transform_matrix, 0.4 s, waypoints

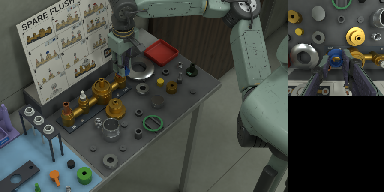R 683 95 146, -1 0 -100, -3 100 0, 25. Camera -95 815 1246, 45 -47 -76, -70 -72 4
matrix: -1.000 -0.027 -0.007 0.683 -0.027 1.000 -0.005 0.095 0.007 -0.005 -1.000 0.146; gripper: 0.025

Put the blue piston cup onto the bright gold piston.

matrix: -1.000 -0.027 -0.001 0.717 -0.027 1.000 0.003 0.156 0.001 0.003 -1.000 0.142; gripper: 0.023
